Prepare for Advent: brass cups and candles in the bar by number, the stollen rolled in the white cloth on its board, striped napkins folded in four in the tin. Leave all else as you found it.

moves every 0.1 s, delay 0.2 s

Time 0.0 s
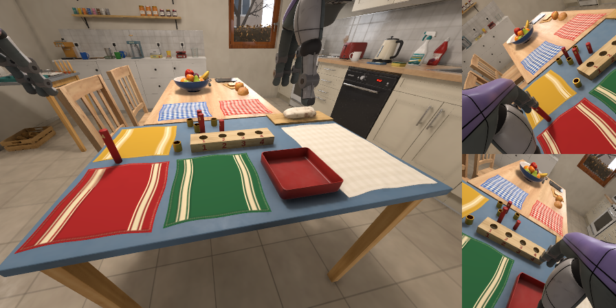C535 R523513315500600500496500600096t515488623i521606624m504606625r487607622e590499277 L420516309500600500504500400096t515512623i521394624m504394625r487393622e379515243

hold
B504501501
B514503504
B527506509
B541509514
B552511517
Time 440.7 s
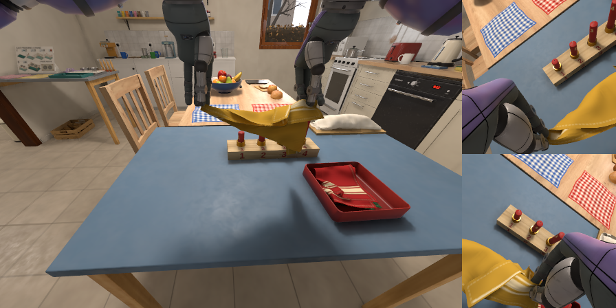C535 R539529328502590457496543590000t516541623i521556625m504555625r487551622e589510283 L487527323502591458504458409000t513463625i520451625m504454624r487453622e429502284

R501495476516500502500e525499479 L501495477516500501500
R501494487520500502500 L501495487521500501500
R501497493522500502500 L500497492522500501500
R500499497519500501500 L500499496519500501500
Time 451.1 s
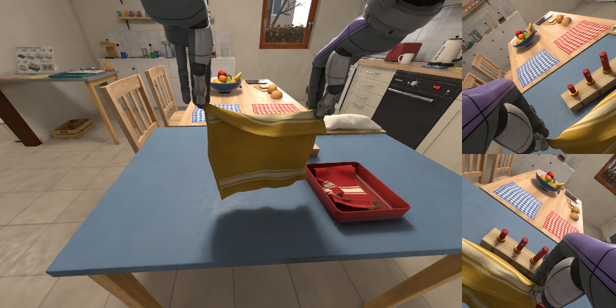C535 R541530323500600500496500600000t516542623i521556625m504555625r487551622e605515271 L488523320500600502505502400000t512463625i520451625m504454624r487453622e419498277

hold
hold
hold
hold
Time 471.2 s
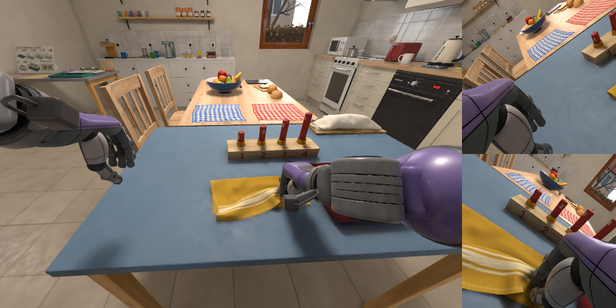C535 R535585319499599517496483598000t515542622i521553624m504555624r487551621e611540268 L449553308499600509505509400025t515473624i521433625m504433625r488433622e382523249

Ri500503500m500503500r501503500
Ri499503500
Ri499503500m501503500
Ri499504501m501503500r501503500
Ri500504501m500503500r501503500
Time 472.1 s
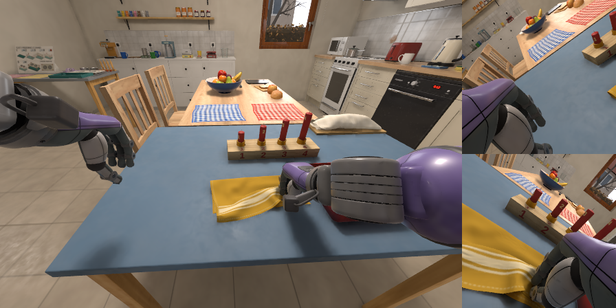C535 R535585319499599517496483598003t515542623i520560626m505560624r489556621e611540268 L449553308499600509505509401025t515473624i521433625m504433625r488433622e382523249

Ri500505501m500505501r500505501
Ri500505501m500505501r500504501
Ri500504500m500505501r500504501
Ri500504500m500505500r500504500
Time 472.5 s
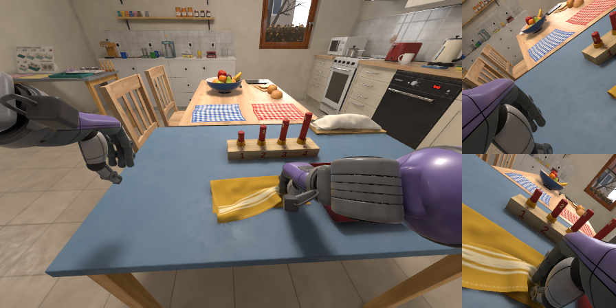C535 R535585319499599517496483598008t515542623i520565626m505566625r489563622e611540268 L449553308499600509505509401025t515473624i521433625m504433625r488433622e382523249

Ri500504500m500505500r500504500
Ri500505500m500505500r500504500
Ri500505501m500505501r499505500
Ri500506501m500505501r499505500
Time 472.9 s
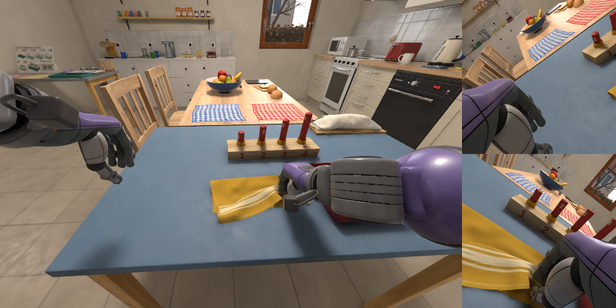C535 R535585319499599517496483598013t515542623i520570626m505572625r489567623e611540268 L449553308499600509505509401025t515473624i521433625m504433625r488433622e382523249

Ri500505500m500505500r500505500
Rm500505500r500505500
Ri501504500m500505500r500505500
Ri501505500m500505500r500505500
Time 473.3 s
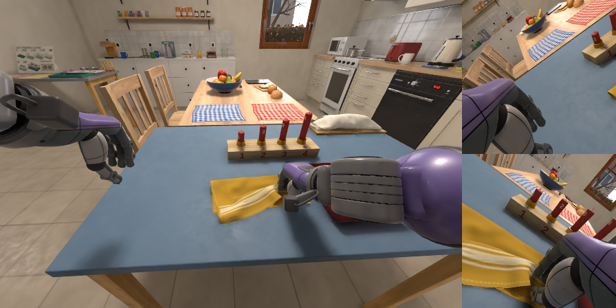C535 R535585319499599517496483598020t515542623i520576627m505578626r489573623e611540268 L449553308499600509505509401025t515473624i521433625m504433625r488433622e382523249

Ri500505500m500505500r500505500
Ri500504500m500505500r500505500
Ri500504500m500505500r499505500
Ri500504500m499505500r499505500
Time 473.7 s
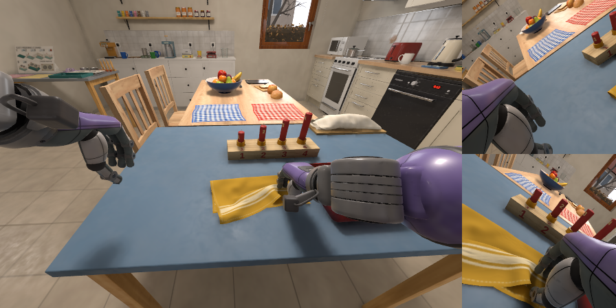C535 R535585319499599517496483598026t515542623i521582627m505584626r488580623e611540268 L449553308499600509505509401025t515473624i521433625m504433625r488433622e382523249

Ri500503499m499504499r500505500
Ri500503499r500505499
Ri500503499r500504499
Ri500504499r500504499
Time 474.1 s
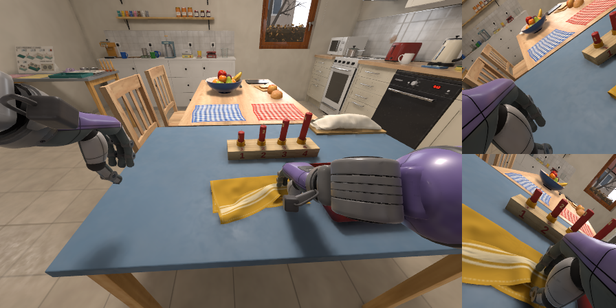C535 R535585319499599517496483598031t515542623i521586626m504590625r488586623e611540268 L449553308499600509505509401025t515473624i521433625m504433625r488433622e382523249

hold
Rr500502500
hold
hold
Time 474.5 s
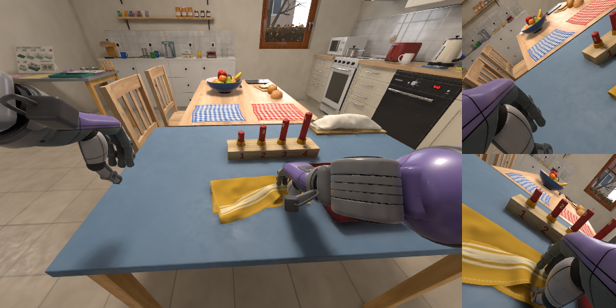C535 R535585319499599517496483598033t515542623i521590625m504591625r488591622e611540268 L449553308499600509505509401025t515473624i521433625m504433625r488433622e382523249

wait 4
R500500500498500500500
R500500501495500500500
R500500502494500500500
R500500501494500499500
hold
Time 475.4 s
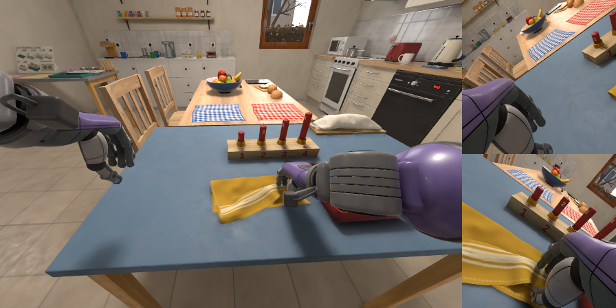C535 R535585319499599512496488599033t515542623i521590625m504591625r488591622e610539269 L449553308499600509505509401025t515473624i521433625m504433625r488433622e382523249

hold
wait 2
Ri500497501m501507500r500507499
Ri501507499r499507499
Ri501507499m501507500r499507499
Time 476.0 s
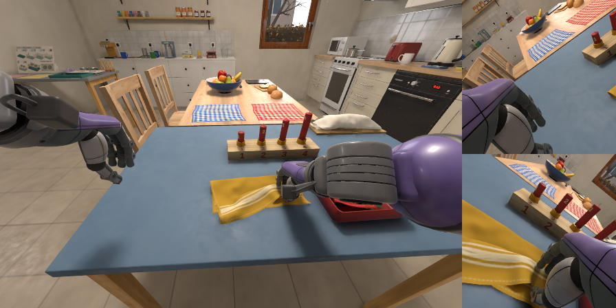C535 R535585319500600509496491600034t515542623i521590625m504592625r488593622e610538270 L449553308499600509505509401025t515473624i521433625m504433625r488433622e382523249

Rm500507499r499507499
Ri500507499m500507499r500507499
Ri500507499m500507499r500507499
Ri500507499m500507499r500507498
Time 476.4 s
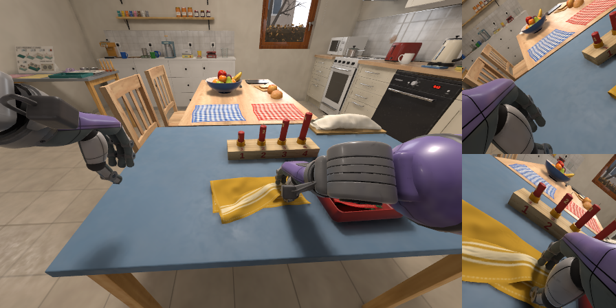C535 R535585319500600509496491600043t515542623i522598624m504602624r487603620e610538270 L449553308499600509505509401025t515473624i521433625m504433625r488433622e382523249

Ri501507498m500507499r499506498
Ri501506498m500507499r499506498
Ri501506498m500507498r499506498
Ri500506498m500507498r500505498
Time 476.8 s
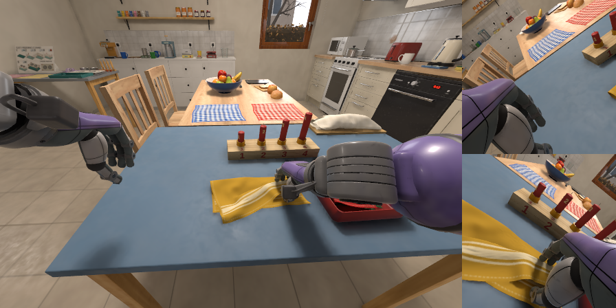C535 R535585319500600509496491600052t515542623i522607622m504611623r486611618e610538270 L449553308499600509505509401025t515473624i521433625m504433625r488433622e382523249

Ri500506498m500506499r500504499
Ri500506497m500504499
Ri500506497m500503499r500502500
Rm500503500r500502499
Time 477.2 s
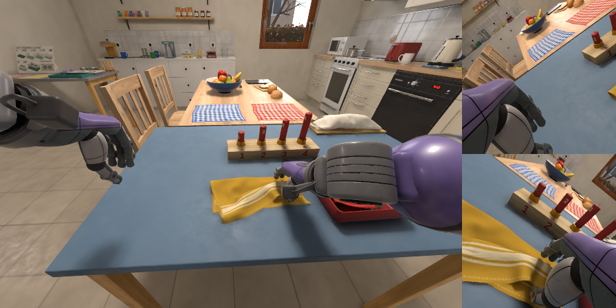C535 R535585319500600509496491600060t515542623i523615620m504619622r486616616e610538270 L449553308499600509505509401025t515473624i521433625m504433625r488433622e382523249

Rm500502500r500503499
Rm500502500
Ri500501500m500502500
R500499500r500501500
R500496500i500501500m500502500r500501500
R500493500i501503498m500503499r500502500
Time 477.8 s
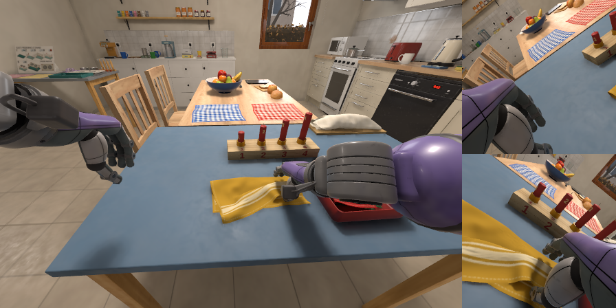C535 R535585319500600509496491600064t515542623i523620617m504623621r486620615e610538270 L449553308499600509505509401025t515473624i521433625m504433625r488433622e382523249

R500494500i501504498r500502499
Rm500503499r500502499
Rr500503499
Rm500502500r500502500
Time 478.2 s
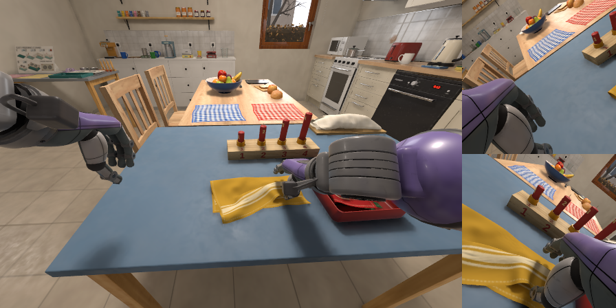C535 R535583319500600509496491600067t515542623i523623615m504626620r486622615e610538270 L449553308499600509505509401025t515473624i521433625m504433625r488433622e382523249

Rt500483502i498486508m500476506r502481507
R500496500t500476501i497474510m500470505r502474507
R500491502t500479501i498473508m500472503r501475505
R501489508498500500500i499480503r500485501
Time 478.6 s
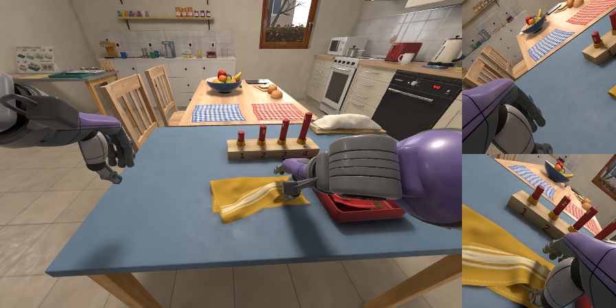C535 R535582319500600509496491600064t515529624i522610622m504607625r487607621e610537270 L449553308499600509505509401025t515473624i521433625m504433625r488433622e382523249

R502490515496500500500i500485501m500490500r500487500
R502493520495500500500i500487500m500488500r500488500e497493505
R503496521495500500500i500488500m500488500r500488500e495493506
R503498519496500500500i500490500m500488500r500488500
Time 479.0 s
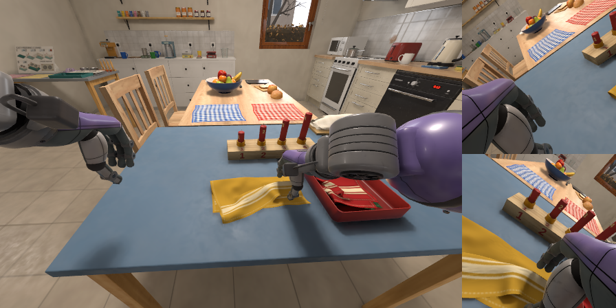C535 R536578324500600504496496600054t515518624i521586625m504589625r487588621e609535271 L449553308499600509505509401025t515473624i521433625m504433625r488433622e382523249

R502499514i500495500m500494500r500495500
R501499508499500500500i500496500m500495500r500496500
Ri500499500m499500500r500498500
Rt500505500i500496500m500498500
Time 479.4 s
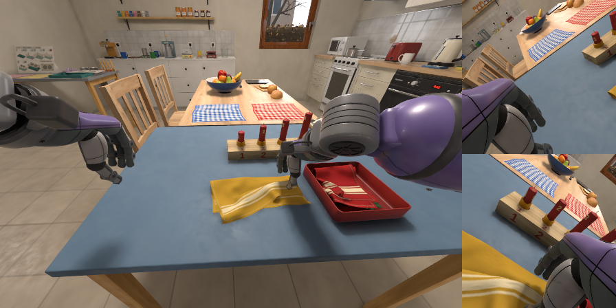C535 R537578330500600500496500600044t515518624i521576625m504579625r487578621e607534273 L449553308499600509505509401025t515473624i521433625m504433625r488433622e382523249

Rt500501500i500499500m500499500
R500501500t500506499i500496499m500497499
R501506500t500498500i500501500m500498500
R501511500
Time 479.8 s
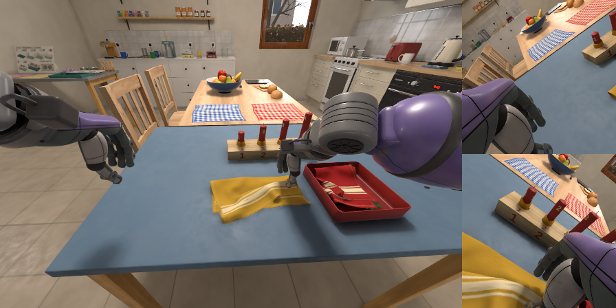C535 R537578330500600500496500600039t515521624i521573625m504577625r487576622e607534273 L449553308499600509505509401025t515473624i521433625m504433625r488433622e382523249

R502513501
R502511501i500501500
R502509500
R501507500
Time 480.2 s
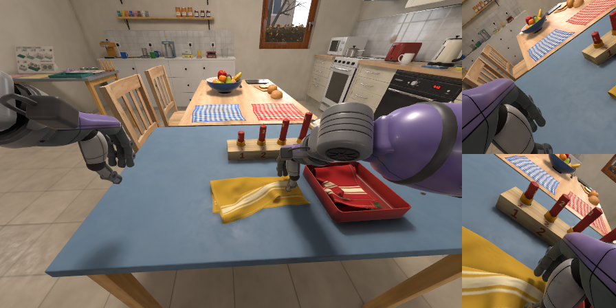C535 R538582330500600500496500600041t515519624i521575625m504575625r487576622e608536273 L449553308499600509505509401025t515473624i521433625m504433625r488433622e382523249

R501506500
R500504500
R500502500
hold
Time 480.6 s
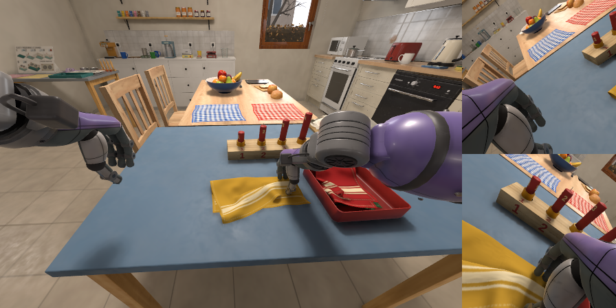C535 R538585330500600500496500600041t515519624i521575625m504575625r487576622e608537272 L449553308499600509505509401025t515473624i521433625m504433625r488433622e382523249

Rt500499500
hold
Rt500496500i500503500m500503500r500502500
R500501499t500490500i500509500m500510500r500508500
R500501497t500482500i500514500m500517500r500513500
R500501496t500481499i500512500m500519499r500512500
R500501497t500484499m500515499
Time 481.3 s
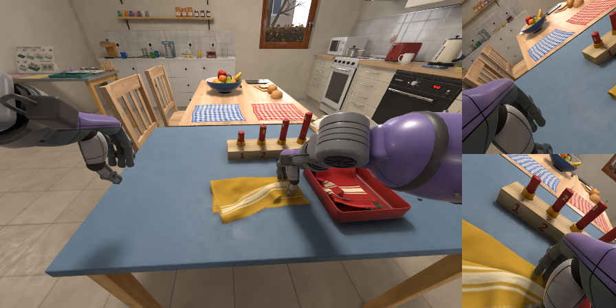C535 R538585330500600500496500600052t515513624i521581625m504581625r487581622e608537272 L449553308499600509505509401025t515473624i521433625m504433625r488433622e382523249

R500500497501500500500m500510499
R500500497t500501500i500499500m500503500r500499500
R501500497t500512501i500495500m500495501r500495500
R501500497t500518501i500492500m500491501
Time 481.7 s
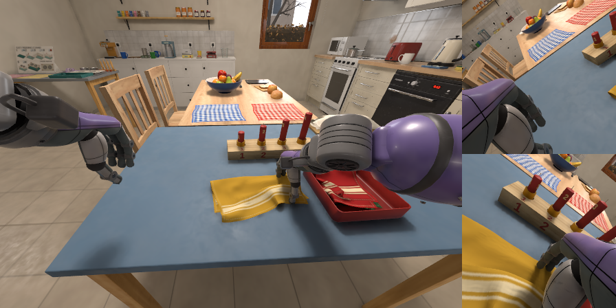C535 R538585328500600501496499600084t515495624i521590625m504598624r487590622e608537272 L449553308499600509505509401025t515473624i521433625m504433625r488433622e382523249

R500500497t501518501i500492501m500491501
R500500497i500494500m500493500r500497500
R500500497t500506500i500495500m500494500r500494500
Rt500502499m500494500r500493500
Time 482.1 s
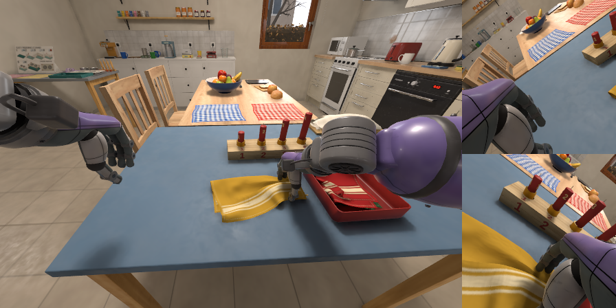C535 R538585327500600501496499600058t515513625i521582626m504589625r487586622e609537271 L449553308499600509505509401025t515473624i521433625m504433625r488433622e382523249

Ri500497500m500495500r500493500
Ri500497500m500495500r500494500
Rr500495500
Ri500498500m500497500r500496500
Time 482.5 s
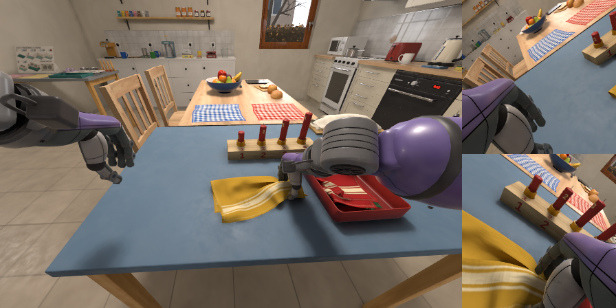C535 R538585326500600501496499600049t516516624i521578626m504583625r487578622e609537271 L449553308499600509505509401025t515473624i521433625m504433625r488433622e382523249

Rr500497500
hold
Ri500499500m500499500
Rr500499500
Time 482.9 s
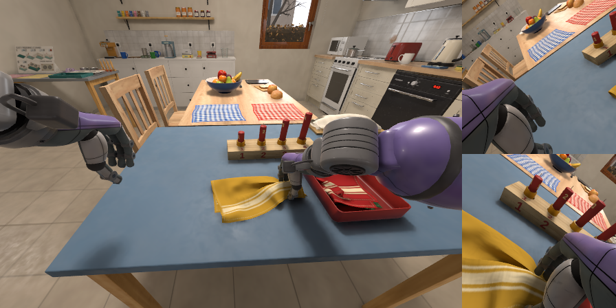C535 R538585326500600501496499600046t516516624i521575626m504579625r487572622e609537271 L449553308499600509505509401025t515473624i521433625m504433625r488433622e382523249

Rm500499500
hold
Ri500499500m500499500
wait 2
R500497499m500499500r500499500
R500492499t500505500i500497500m500498500
R500488500t500510499i500495499m500497499
R501487501t500515498i500492498m500495499r500499500
R502487502t499499500i500503500m500498500r500504500
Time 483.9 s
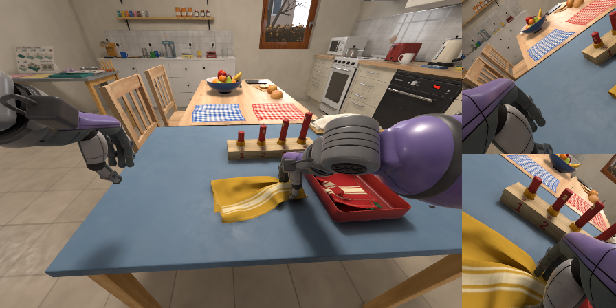C535 R538583326500600501496499600041t516519624i521573626m504577625r487571622e609536271 L449553308499600509505509401025t515473624i521433625m504433625r488433622e382523249

R503487504i500505501
R502492503r500504500
hold
hold
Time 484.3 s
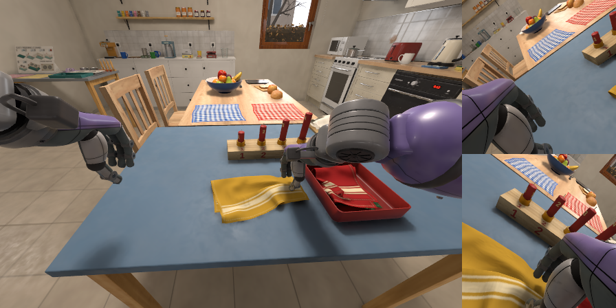C535 R539577327500600501496499600037t515521624i521573625m504574625r487574622e609534271 L449553308499600509505509401025t515473624i521433625m504433625r488433622e382523249

hold
Rt499491500i500496500m500497501r500496500
Rt498488501i502497501m499497501r498496501
Rt499489501i502497501m499497501
Rt499492501i501497501m499497501r499496500
Rt499493500m500496500r500495499
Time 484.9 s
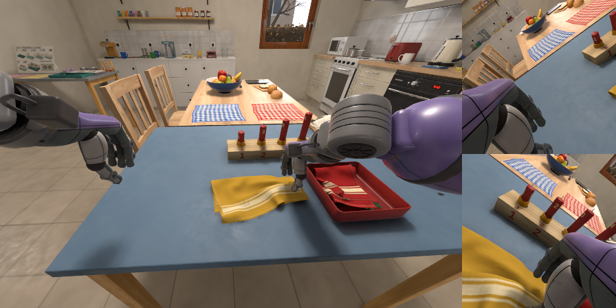C535 R539577327500600501496499600046t513511625i522571626m504572626r486572622e609534271 L449553308499600509505509401025t515473624i521433625m504433625r488433622e382523249

Rt499493500i500496500m500496500r500495499
Rt499493499i500495499m500495499r500496500
Rt499494499i500495499m500495499r501496500
Ri499495499m500495499r501496500
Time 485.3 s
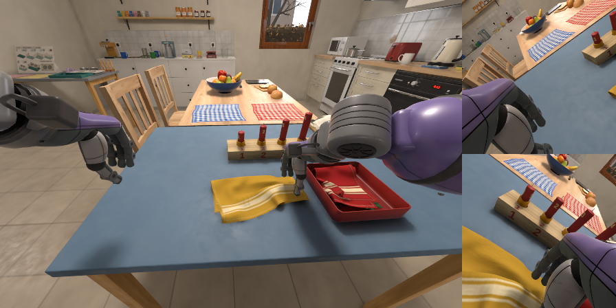C535 R539577327500600501496499600051t512502625i522567627m503568626r486566622e609534271 L449553308499600509505509401025t515473624i521433625m504433625r488433622e382523249

Rm501496499r501495499
Ri499496500m501496499r501495499
Ri500496499m500496499r501495499
Ri500496499m500496499r500495499
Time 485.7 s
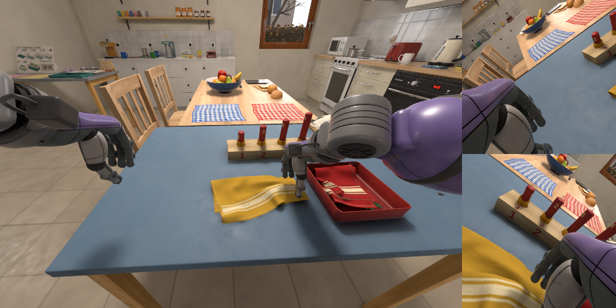C535 R539577327500600501496499600049t511497624i522562626m504562625r487561621e609534271 L449553308499600509505509401025t515473624i521433625m504433625r488433622e382523249

Ri500495499m500496499r500495499
Rm500496499r500495498
Ri500496499m500496499r501495498
Ri499495498m500496499
